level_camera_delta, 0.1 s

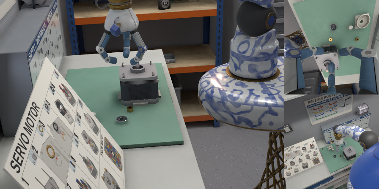R -69 415 1081, 0 100 0, -80 0 60, 42, tips 0 -30 136, 25 14 132, -25 15 132. Base. Camera 583, -2 43 90, 100 5 0

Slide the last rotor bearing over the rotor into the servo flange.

R495510481500495500503t500499498i499500500m501499500
